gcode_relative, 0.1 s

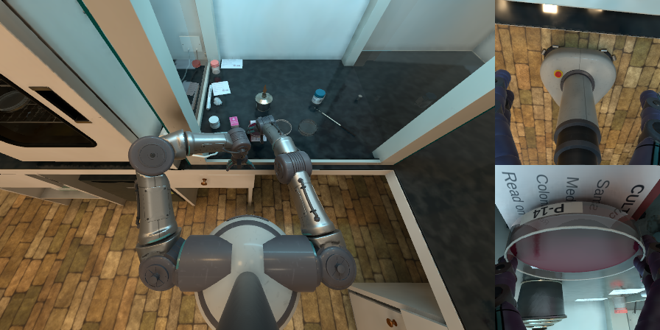R 555 -45 21, 56 13 -82, -22 97 0, 82, tips 0 -48 97, 8 45 97, -8 44 97. L 325 28 73, 0 0 -100, 0 -100 0, 83, tips 0 50 96, 8 -49 97, -8 -49 97. Camera 44 0 643, 46 0 -89, 0 -100 0

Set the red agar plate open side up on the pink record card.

T1 G91 G1 X-0.1 Y0.8 Z-2.2 A0.0 B0.0 C0.0 S66.8
